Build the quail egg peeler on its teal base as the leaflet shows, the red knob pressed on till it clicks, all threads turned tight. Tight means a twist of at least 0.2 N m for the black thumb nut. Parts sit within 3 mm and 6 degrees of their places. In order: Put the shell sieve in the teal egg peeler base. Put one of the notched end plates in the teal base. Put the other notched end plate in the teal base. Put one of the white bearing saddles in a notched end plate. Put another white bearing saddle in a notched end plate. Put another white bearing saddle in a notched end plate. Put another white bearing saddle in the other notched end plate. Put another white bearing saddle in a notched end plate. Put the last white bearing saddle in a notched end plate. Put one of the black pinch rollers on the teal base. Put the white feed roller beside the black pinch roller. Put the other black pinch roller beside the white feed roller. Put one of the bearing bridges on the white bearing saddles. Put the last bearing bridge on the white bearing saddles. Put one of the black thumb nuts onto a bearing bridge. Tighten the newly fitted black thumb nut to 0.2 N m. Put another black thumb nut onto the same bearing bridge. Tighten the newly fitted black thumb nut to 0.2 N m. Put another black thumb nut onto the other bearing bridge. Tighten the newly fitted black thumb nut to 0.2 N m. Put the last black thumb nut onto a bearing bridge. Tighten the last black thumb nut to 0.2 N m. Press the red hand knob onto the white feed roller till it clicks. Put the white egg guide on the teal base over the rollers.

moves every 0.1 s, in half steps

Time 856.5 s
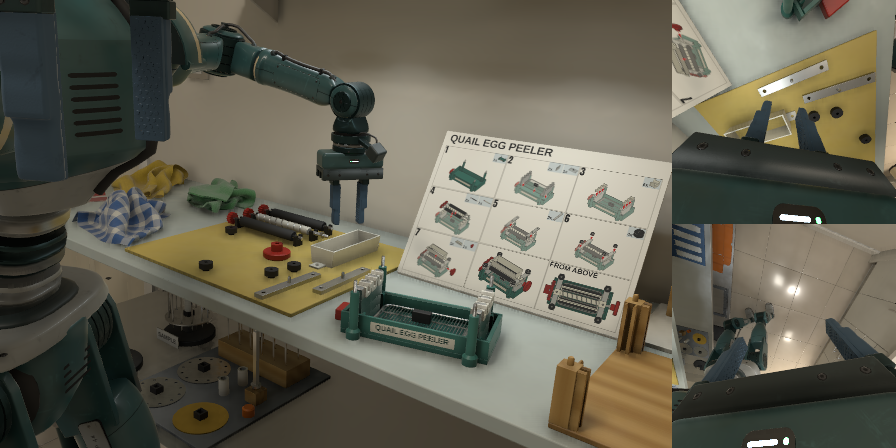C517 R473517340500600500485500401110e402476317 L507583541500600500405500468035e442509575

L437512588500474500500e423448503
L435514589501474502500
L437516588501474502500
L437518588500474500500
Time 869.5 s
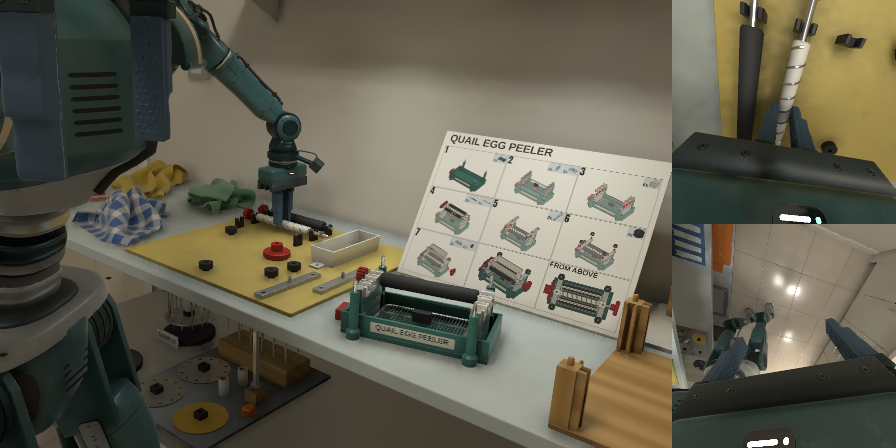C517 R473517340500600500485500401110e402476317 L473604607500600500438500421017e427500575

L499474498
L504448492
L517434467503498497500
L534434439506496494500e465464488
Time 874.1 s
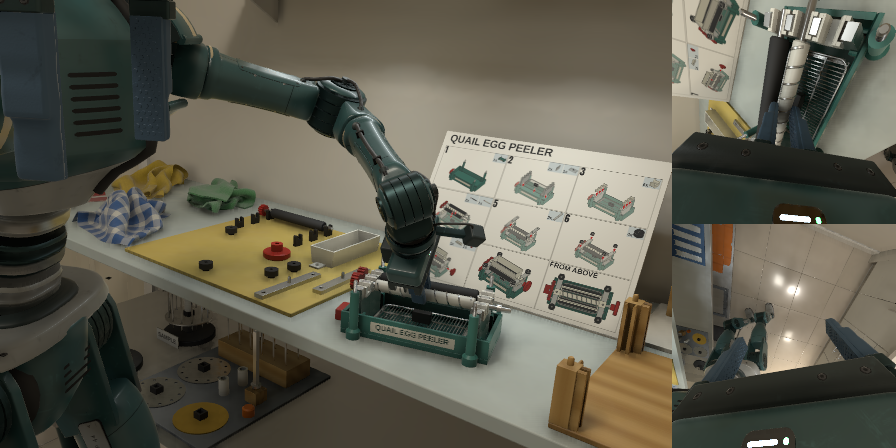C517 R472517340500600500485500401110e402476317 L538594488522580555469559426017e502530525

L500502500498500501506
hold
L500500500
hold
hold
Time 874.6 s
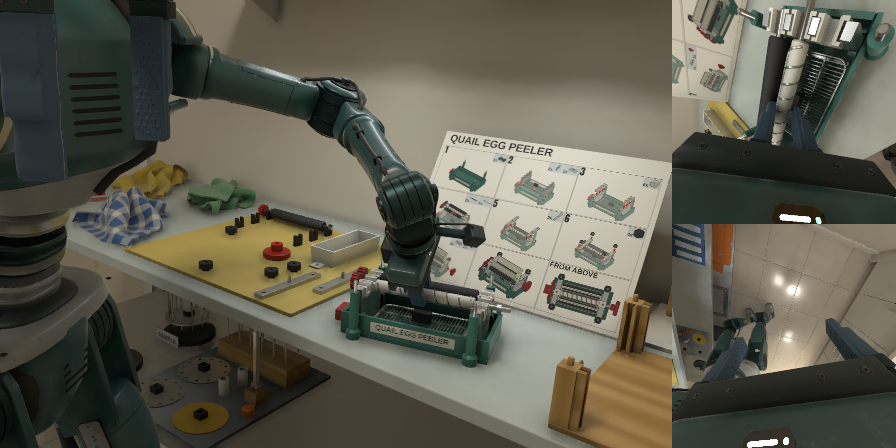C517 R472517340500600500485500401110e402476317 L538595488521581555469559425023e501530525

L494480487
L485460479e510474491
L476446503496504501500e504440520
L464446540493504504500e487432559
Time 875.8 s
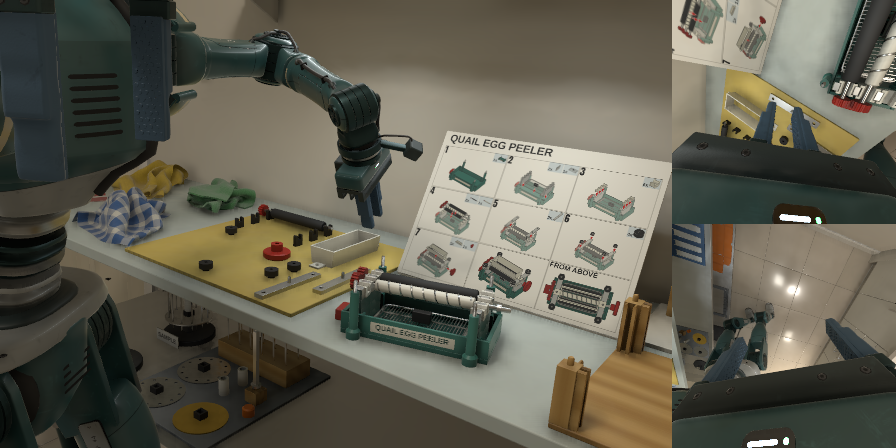C517 R473517340500600500485500401110e402476317 L518576525519591537457541420023e468513567

L462492600490504507500
L462496600490504507500
L461502598490506507500
L460506600489506505500
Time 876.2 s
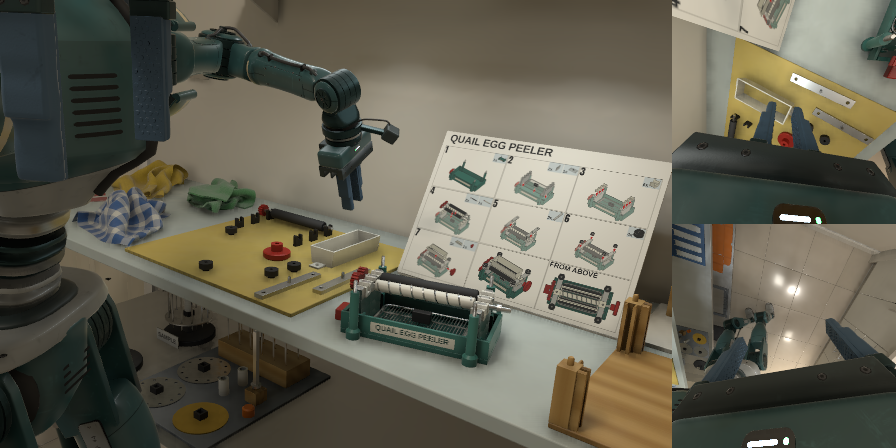C517 R473517340500600500485500401110e402476317 L509575546515595528452532418023e442512575

L462508600489506505500
L461512598490506507500
L461516598490506507500
L461520596490506507500e444502494
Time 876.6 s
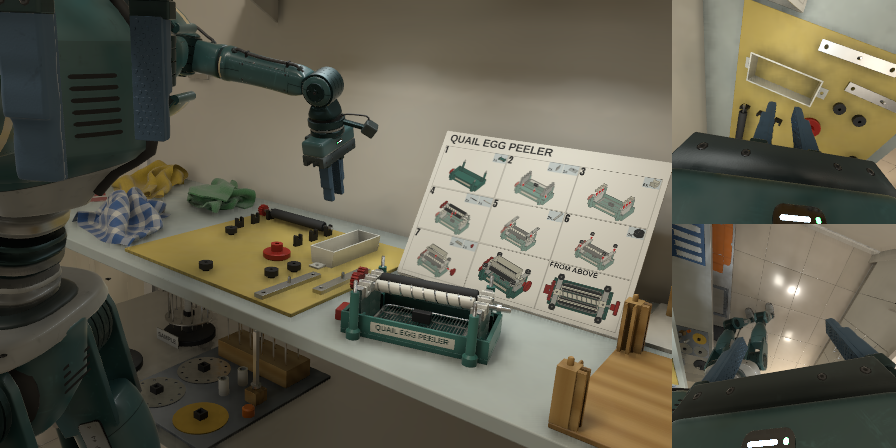C517 R473517340500600500485500401110e402476317 L501578567512597519447522418023e423511575

L461522596492504507500e456504495
L463526595492504507500e470502497
L463530595490506507500e485500498
Re499500498 L463532595490506507500e493504498
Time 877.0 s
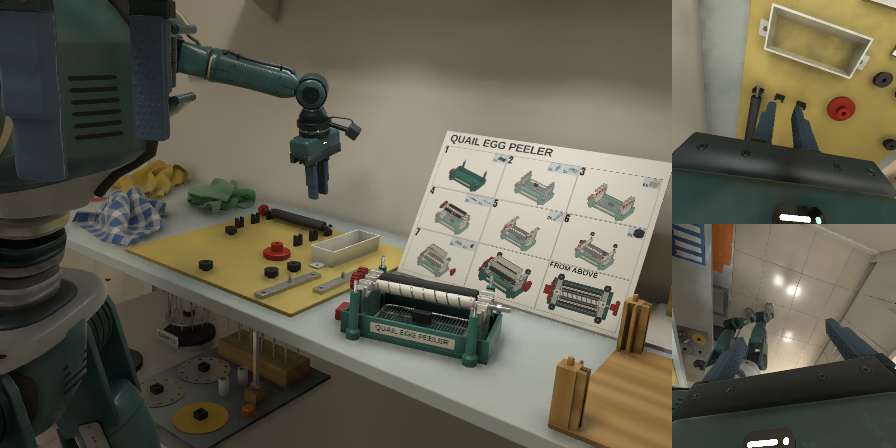C517 R473517340500600500485500401110e402476317 L493583588508599511443513419023e416512574

L462534593492506507500
L463536591492506507500
L463536589492506509500
L466534586492506507500
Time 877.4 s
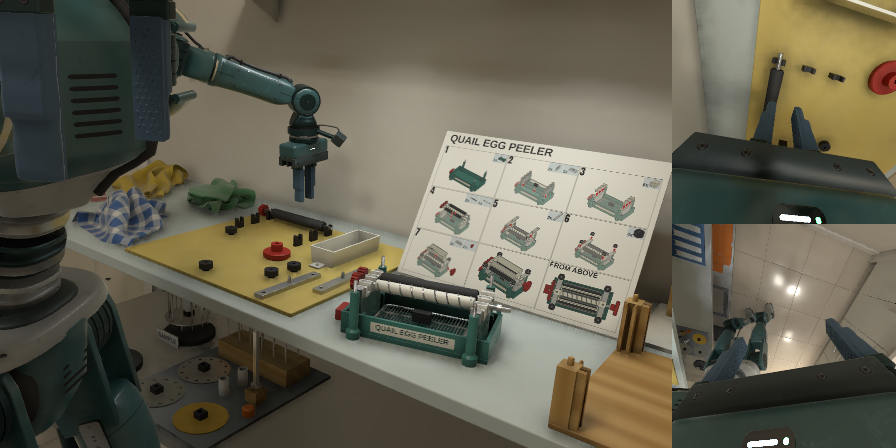C517 R472517340500600500485500401110e402476317 L485590606503600504440505420023e419513575

L477530560495504504500
L485524534499502503500
L494514514
hold
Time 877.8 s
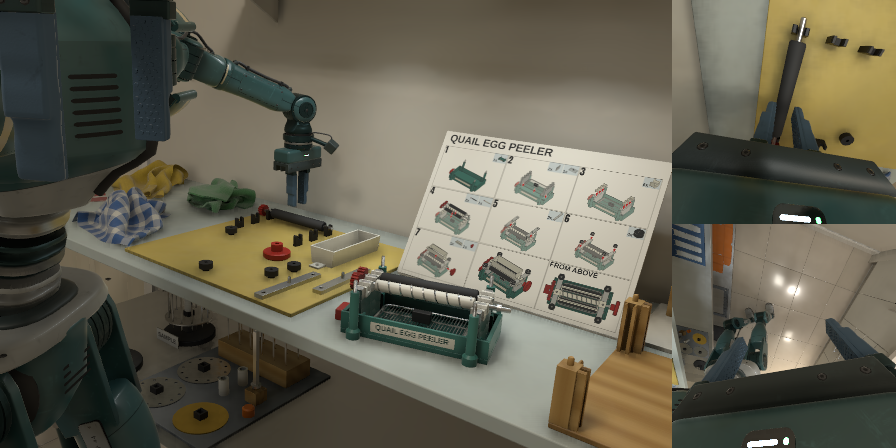C517 R473517340500600500485500401110e402476317 L481596617500600500437500422023e424514576

L500500500500500500500
hold
hold
L502520499500500500512
L501538497500498500500
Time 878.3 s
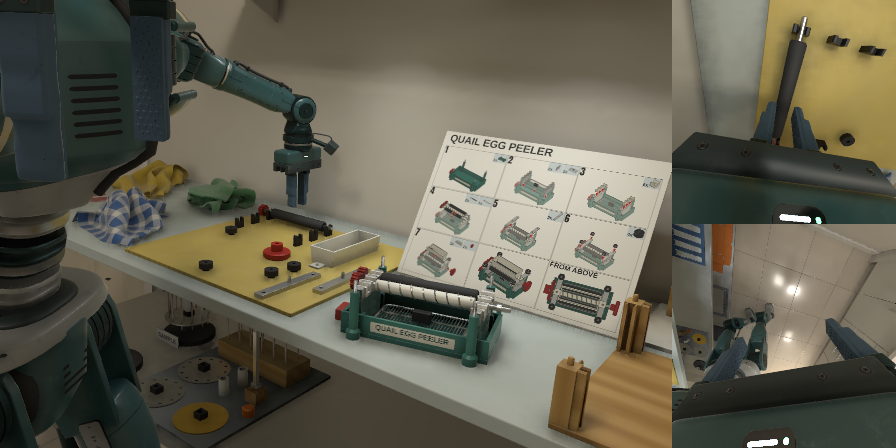C517 R472517340500600500485500401110e402476317 L481598617500600500438500422025e425514576

L502538499
L500530500
L500516500
L500506500
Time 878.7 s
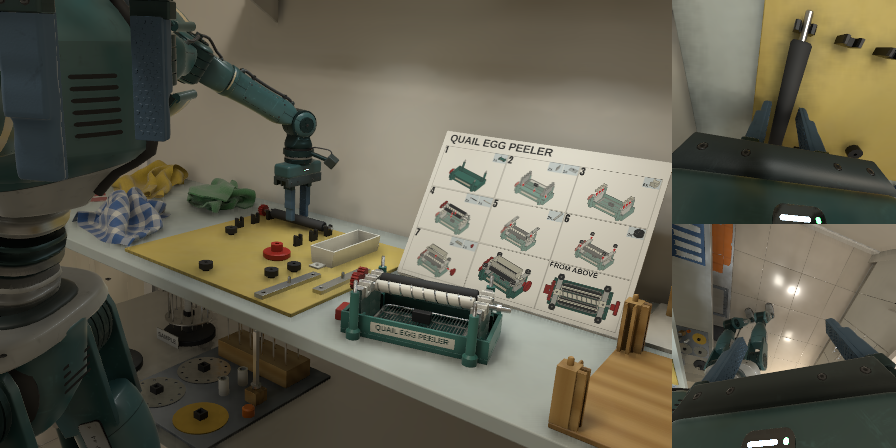C517 R473517340500600500485500401110e402476317 L481604617500600500438500421035e429514576

hold
hold
hold
L500500500500500500465
hold
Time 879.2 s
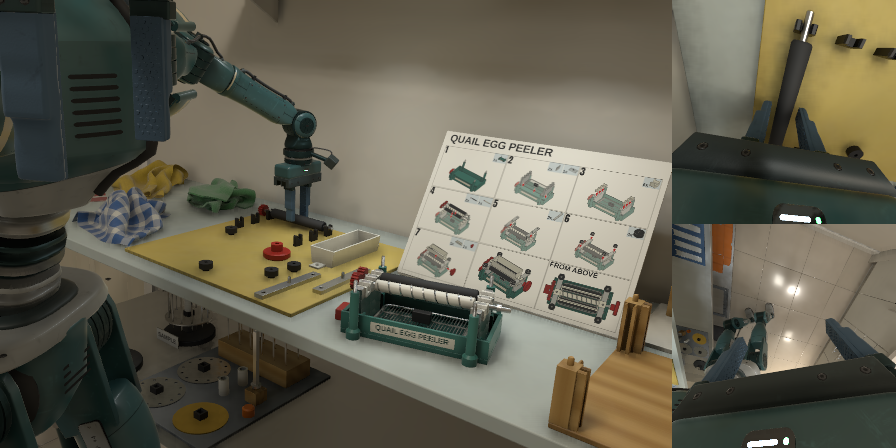C517 R473517340500600500485500401110e402476317 L481605617500600500438500421033e429514576

hold
hold
hold
hold
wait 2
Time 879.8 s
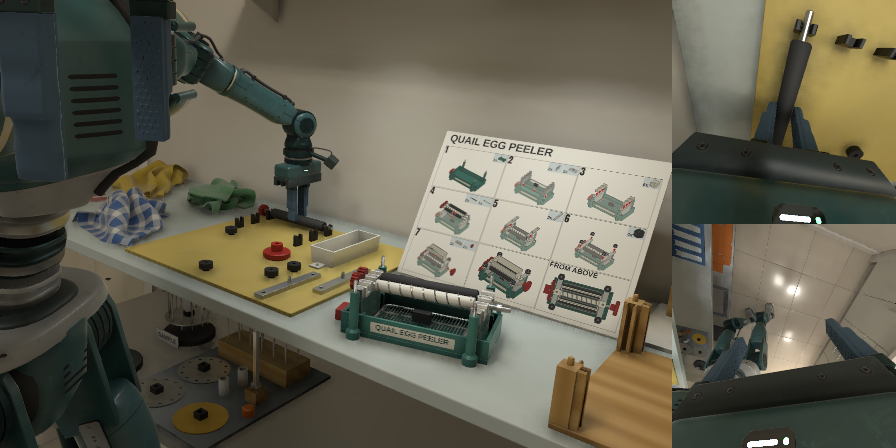C517 R473517340500600500485500401110e402476317 L481605617500600500438500421022e429514576

L499474498
L503448491e468498497
L512436465504498499500e458498498
L527438437507496496500
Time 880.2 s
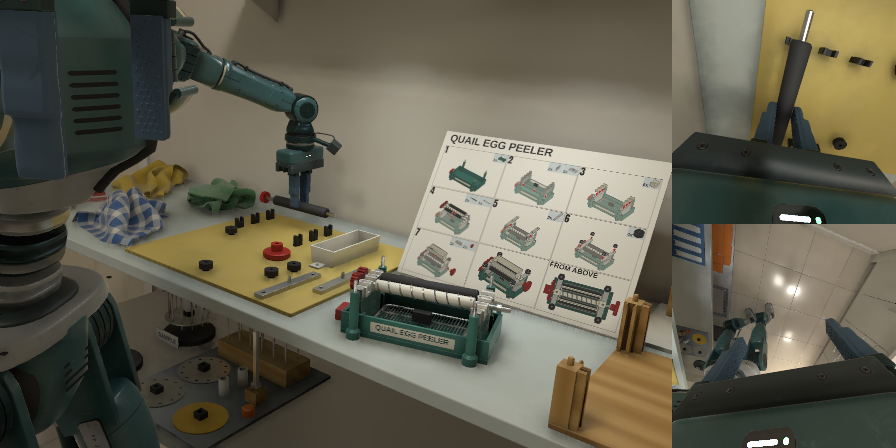C517 R472517340500600500485500401110e402476317 L483594612501600502439502421022e423514575

L533448418508496493500
L537456409508496493500
L537462405508494493500
L539464404508494493500e496500499
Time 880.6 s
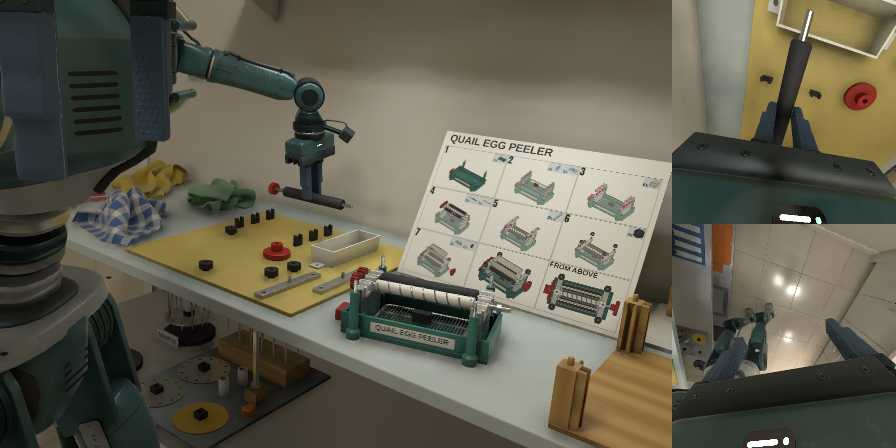C517 R473517340500600500485500401110e402476317 L490586595505599508442510419022e416511574

L539466402508494493500e509504501
L541468402508496493500e520500504
L541472402508496493500e531500505
L539476402508494493500
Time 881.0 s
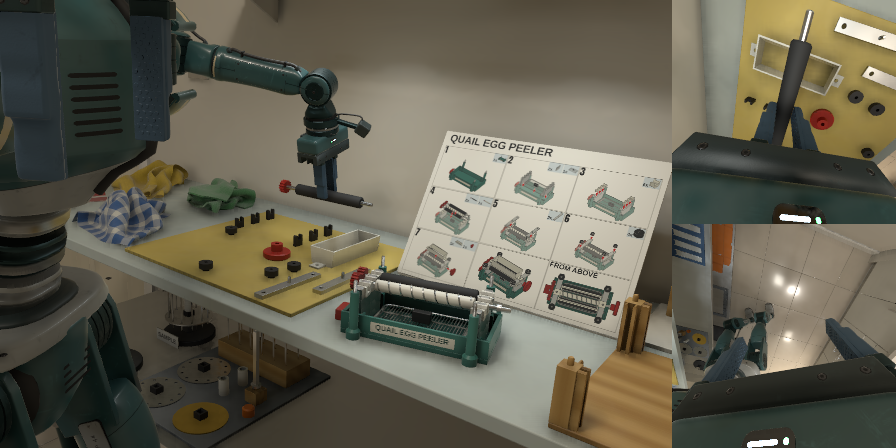C517 R473517340500600500485500401110e402476317 L499578571510598517446520418022e420512575

L540478400508494493500
L538484400509494495500
L540488400509494495500
L540490400508494493500
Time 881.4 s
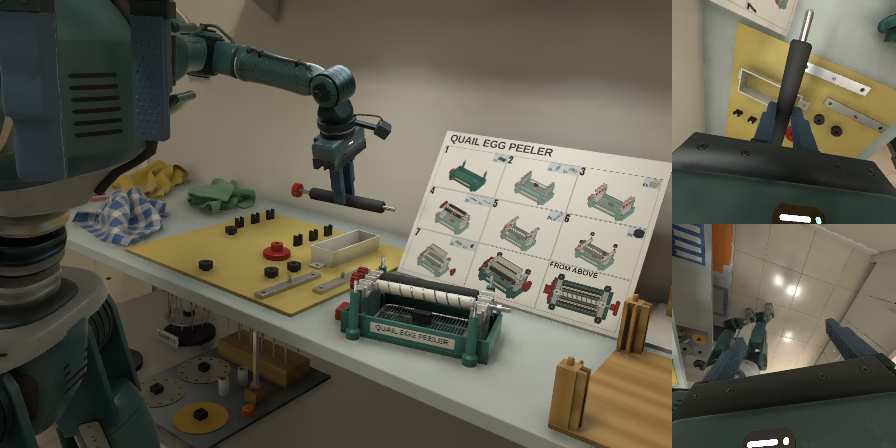C517 R473517340500600500485500401110e402476317 L508575549513596525451528418022e435512576

L540494400508494493500
L538498400510494493500
L538502398511496495500e621502465
L538506400509496495500e622500448
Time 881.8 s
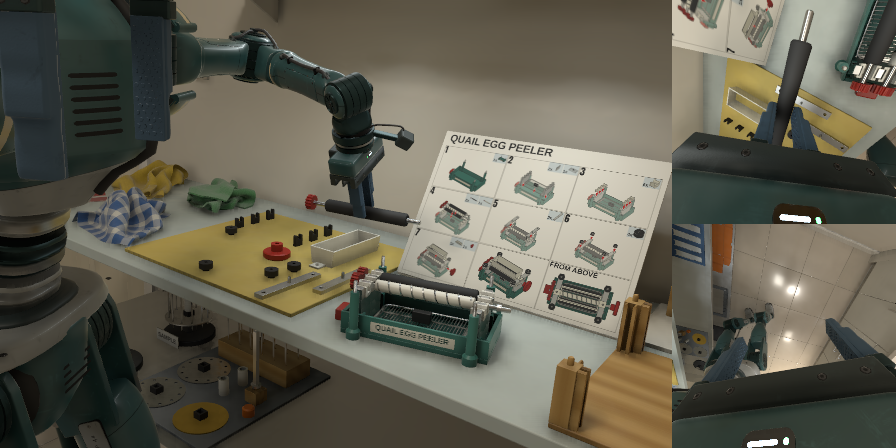C517 R473517340500600500485500401110e402476317 L517575528517593533455537419022e460513570

L540510400509494495500
L538514398509494495500
L538518400511494495500
L538520400511496495500
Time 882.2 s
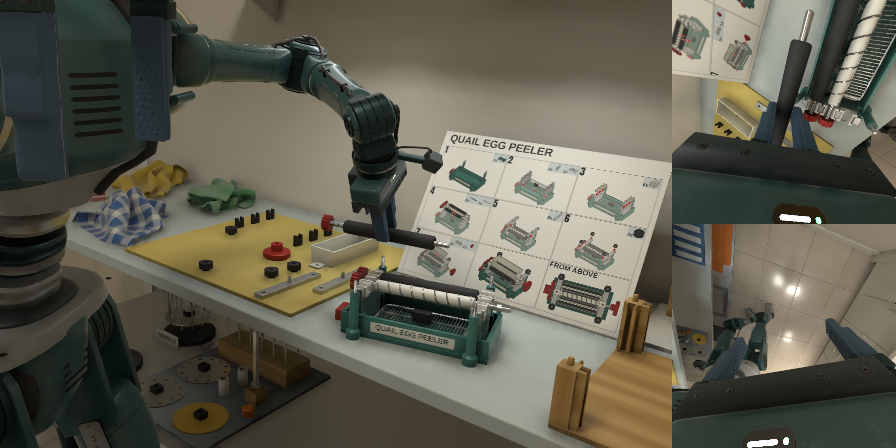C517 R473517340500600500485500401110e402476317 L525578506518589542461545420022e485515554

L536522401511496495500
L537522403508494493500e571514397
L534526408509496495500
L531524419509496495500
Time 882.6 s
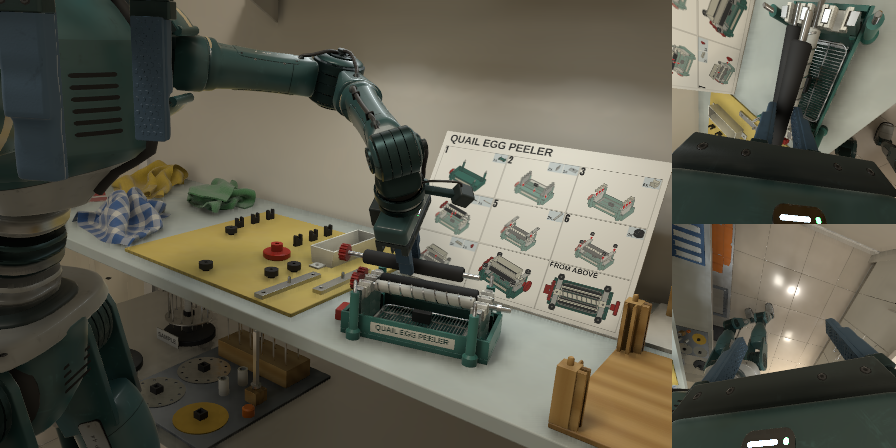C517 R473517340500600500485500401110e402476317 L533583486520585549466553422022e501519531

L518526449
L506526479
L501516497
hold
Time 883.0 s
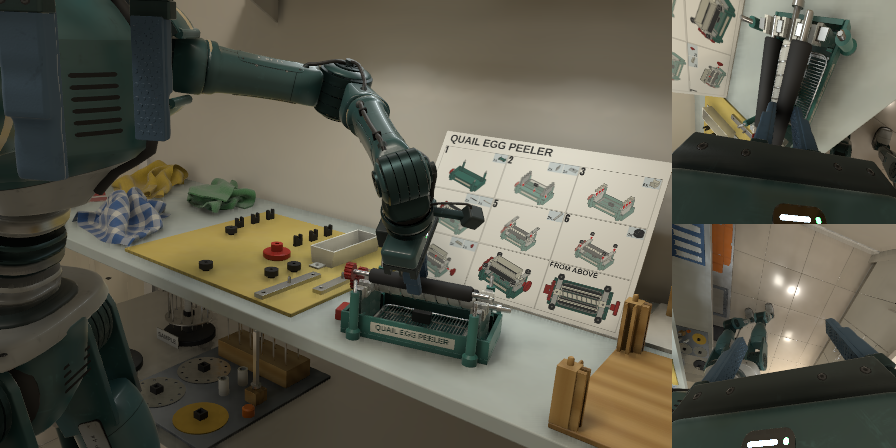C517 R473517340500600500485500401110e402476317 L535588481520584550467554423022e504522523

hold
hold
L500500500
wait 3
L500504500
L501510502
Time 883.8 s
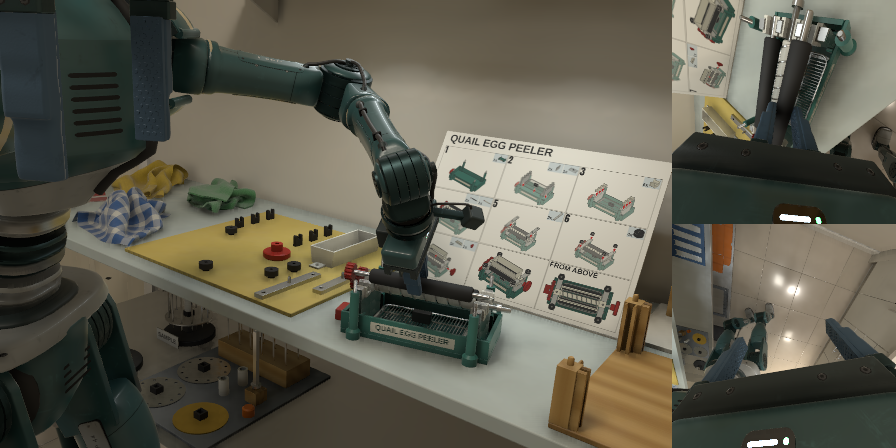C517 R473517340500600500485500401110e402476317 L535588481520584550467554423022e504523523

L501512502
L500512500
L500512500
L500512500
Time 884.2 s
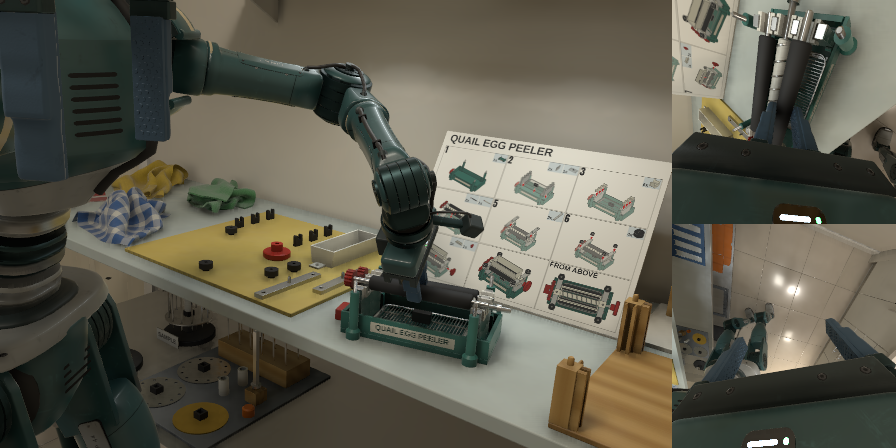C517 R473517340500600500485500401110e402476317 L535591481520584550467554423022e504524523

L500516500
L500520500
L500514500
hold
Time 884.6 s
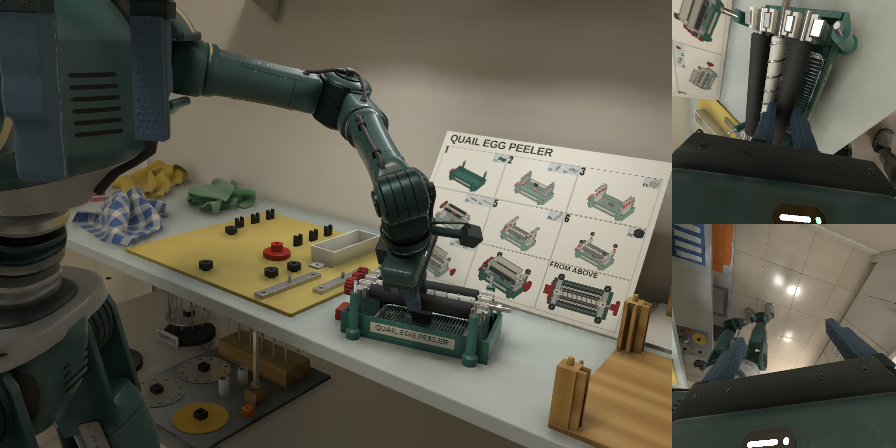C517 R472517340500600500485500401110e402476317 L535594481520584550467554423022e504526522

L500504500500500500500
hold
L500504500500500500510
L500504500500500500506
hold
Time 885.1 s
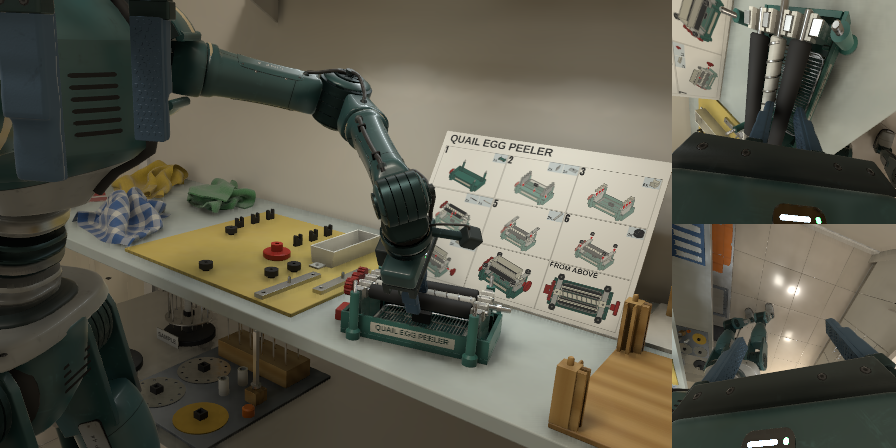C517 R473517340500600500485500401110e402476317 L535595481520584551467555423028e504526522

hold
hold
hold
L495480489
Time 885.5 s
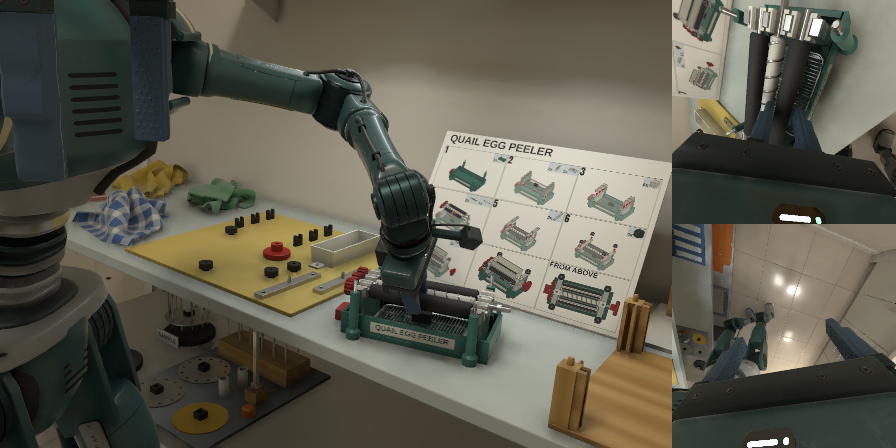C517 R473517340500600500485500401110e402476317 L535595481521584551467555423028e504526522

L488458481498504501500
L480438496493522504500
L475432522490544509500e479448574
L474440550487558512500
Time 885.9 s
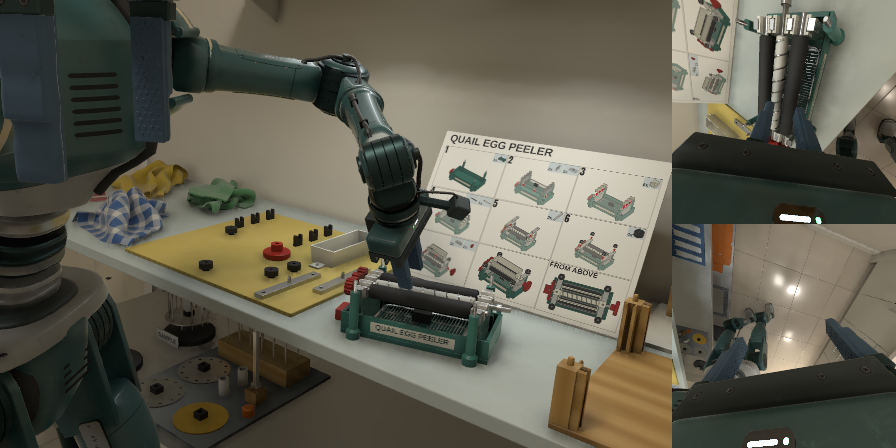C517 R473517340500600500485500401110e402476317 L531583481526586543453550428028e502519529

L471454568484566515500
L469468575484570517500
L469480575489570518500
L469494575491570519500
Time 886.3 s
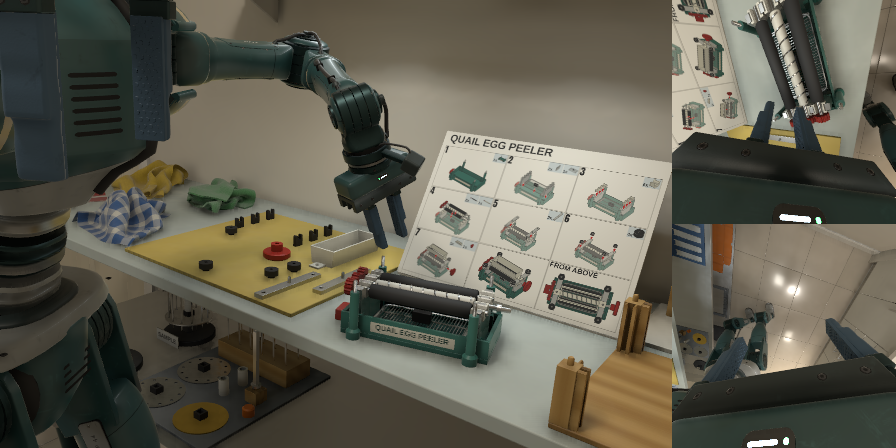C517 R472517340500600500485500401110e402476317 L525575496530594518417535456028e483513556

L467506577494572521500
L465520578496570522500
L464534578501570523500
L464548580503570522500
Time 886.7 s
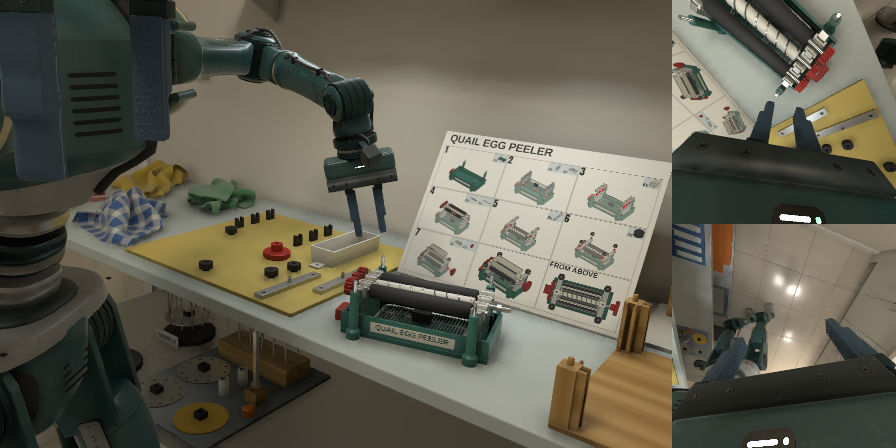C517 R472517340500600500485500401110e402476317 L517579513519598501402519505028e460513570

L464558580505568522500
L465564578507566521500
L469562570508560519500
L478550551506544513500
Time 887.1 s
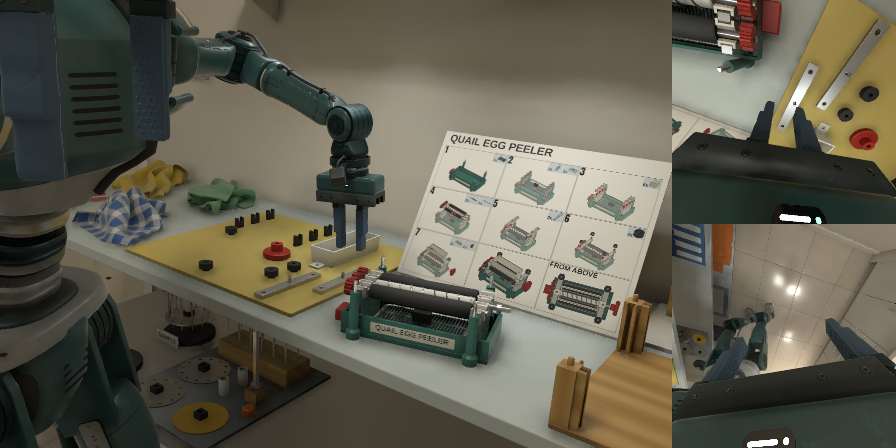C517 R472517340500600500485500401110e402476317 L510592529504600499414504550028e451513573

L488536529504524507500
L495520512503510503500
hold
hold
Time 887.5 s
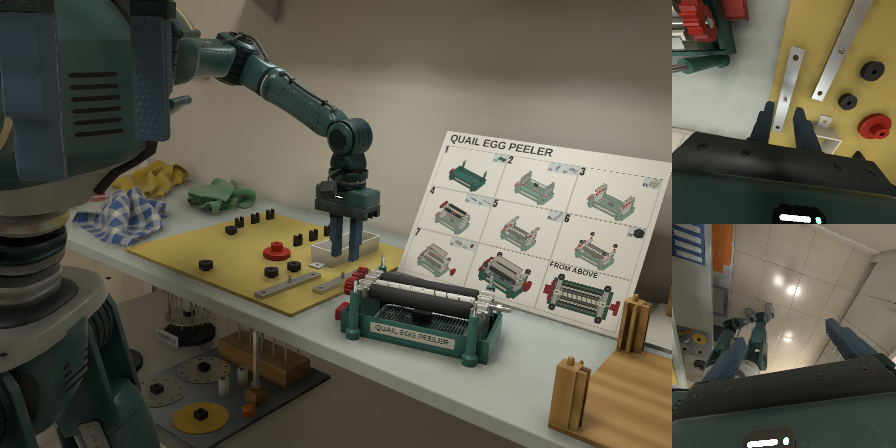C517 R473517340500600500485500401110e402476317 L508597533500600500420500560028e451514573

hold
hold
L497518499500502500494
L496536499
L496540499
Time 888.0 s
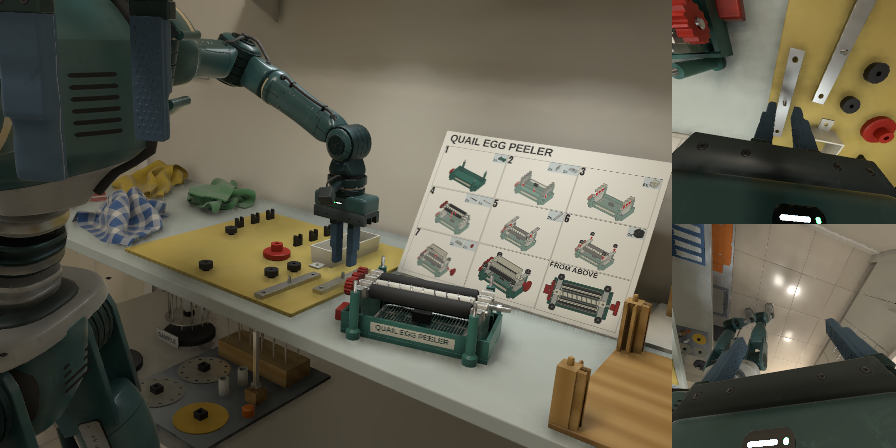C517 R472517340500600500485500401110e402476317 L508601533500600500420500561022e453515573

L498532501
L498518501
hold
hold
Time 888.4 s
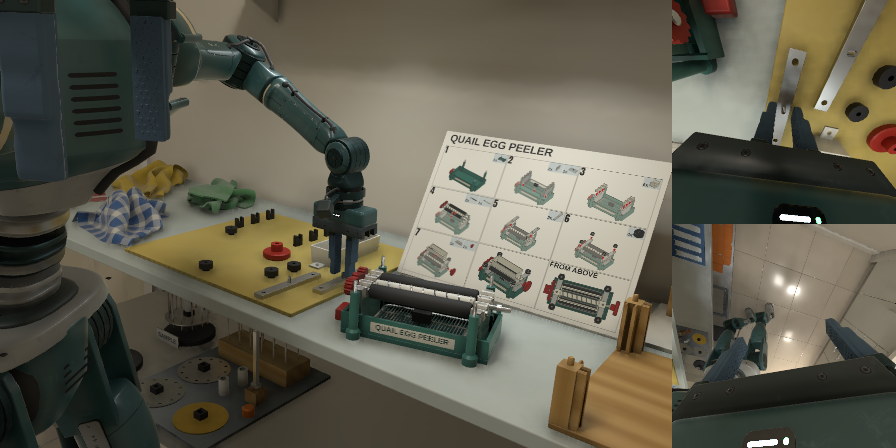C517 R473517340500600500485500401110e402476317 L507605533500600500420500560022e454515572

L502500499500500500478
hold
hold
hold
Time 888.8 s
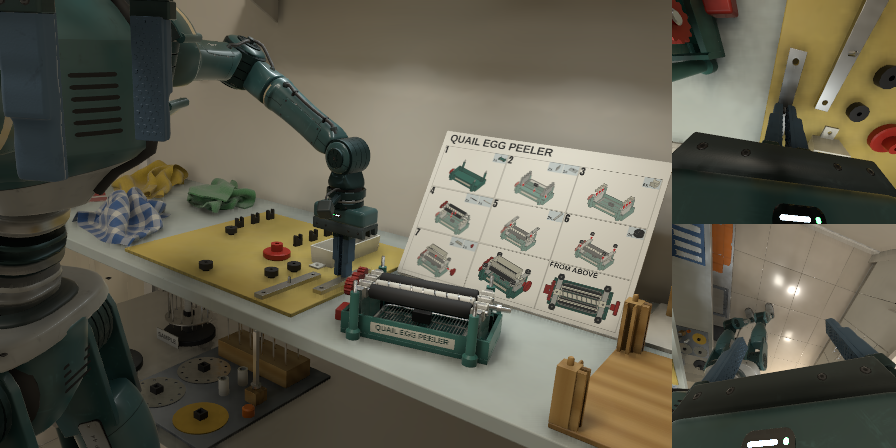C517 R473517340500600500485500401110e402476317 L507606533500600500420500560005e454516572

hold
hold
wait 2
L501476496
L504452484500498500500
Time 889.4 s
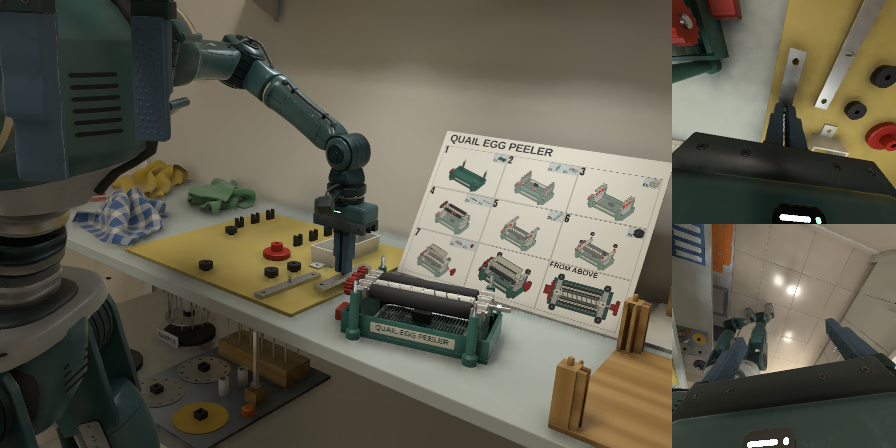C517 R473517340500600500485500401110e402476317 L508602532500600500420500560004e454515572

L509436462500492500500
L515430441501488502500
L522428428501486502500e548488485
L522432422501484502500e559484480
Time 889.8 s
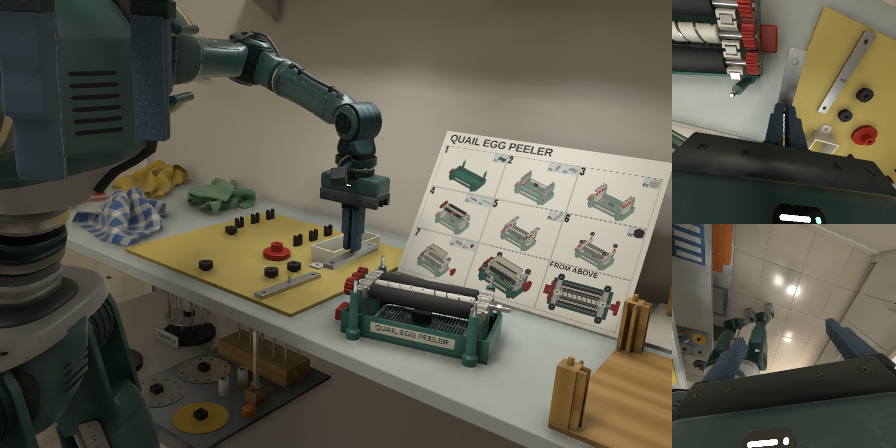C517 R473517340500600500485500401110e402476317 L511587519500600501415499553004e459514571

L524444415498482501500
L524458409498482501500
L524476409500482500500
L523494418501484502500
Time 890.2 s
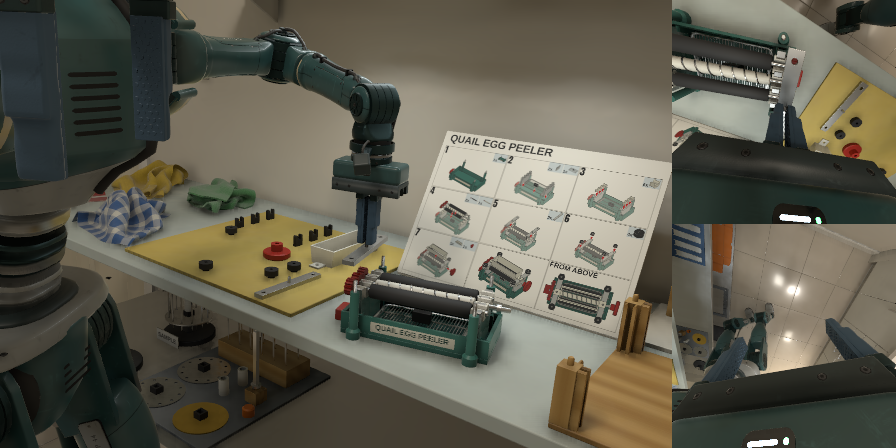C517 R473517340500600500485500401110e402476317 L516580500499600501409499541004e474512563

L513512448498490501500
L504520480
L501514497
L500506500500500500500
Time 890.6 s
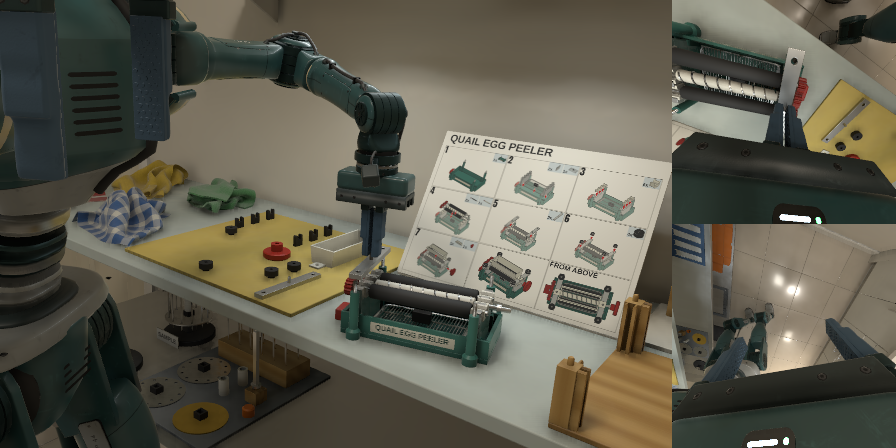C517 R472517340500600500485500401110e402476317 L518582496499600500408499538004e480513558

hold
hold
hold
L499500503502504499500
L499502504503508501500
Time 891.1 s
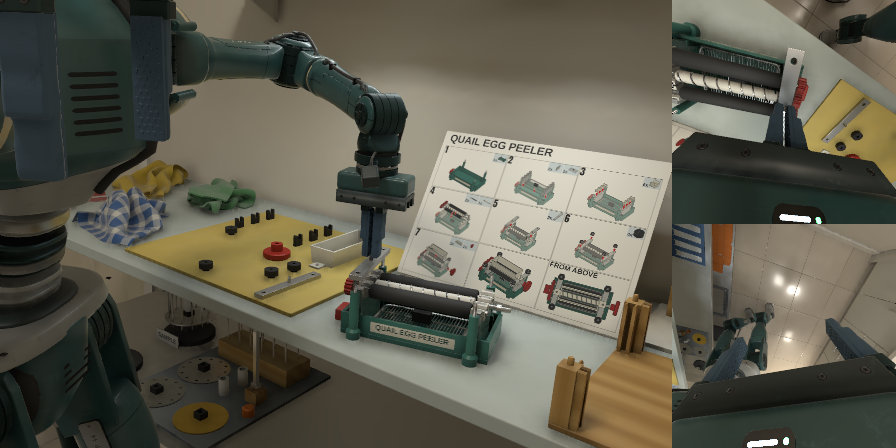C517 R473517340500600500485500401110e402476317 L518583496499600500408499538004e480513558

L499502503503506501500
hold
hold
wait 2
L500500500500502500500
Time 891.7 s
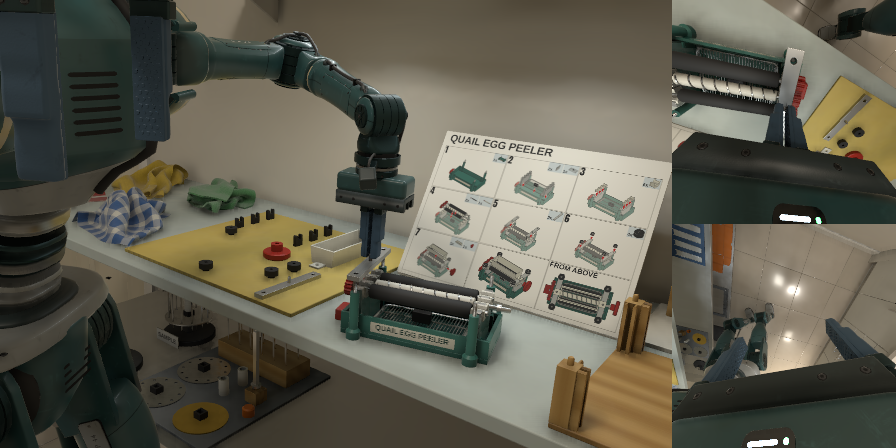C517 R473517340500600500485500401110e402476317 L517583496498600502409498541004e481513558

hold
L498506501
L498512501
L500516500e502498499
